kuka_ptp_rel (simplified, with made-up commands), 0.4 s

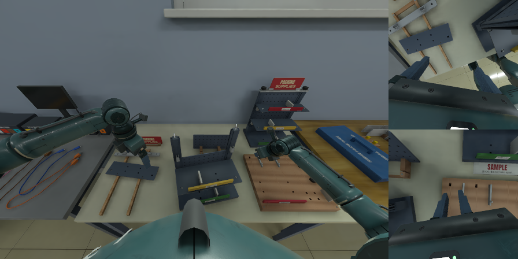R joints 22 45 -28 92 39 -65 7, 535 -342 91, 48 2 -88, 24 -96 11, 24. L joints 66 52 -70 113 77 -97 20, 418 219 225, 0 0 -100, -61 -79 0, 110. Torso joints 495. Base. Head 0 42. Camera 113 0 641, 74 0 -67, 0 -100 0

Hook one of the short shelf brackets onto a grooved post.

R: PTP_REL {A1 1.13, A2 -3.93, A3 3.15, A4 -9.66, A5 -1.62, A6 4.33, A7 6.23}
